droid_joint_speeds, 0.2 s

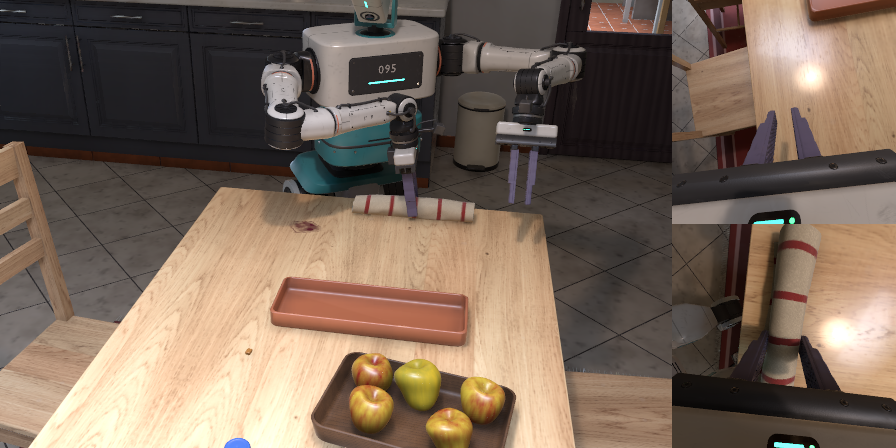R joints 86 21 -92 122 78 -82 43, 328 1 28, 9 14 -99, 86 -51 0, 48. L joints 96 43 -88 99 84 -71 26, 567 139 135, 38 -24 -90, -53 -85 0, 24. Torso joints 258. Base. Camera 1801 -792 867, -82 33 -47, 37 93 1

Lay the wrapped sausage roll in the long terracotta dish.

[0.15, 0.05, 0.19, 0.01, 0.26, -0.12, -0.07, 0.67, 0.00, 0.00, 0.00, 0.01, 0.00, 0.00, 0.00, 0.81, 0.000, 0.000, 0.000, 0.00]
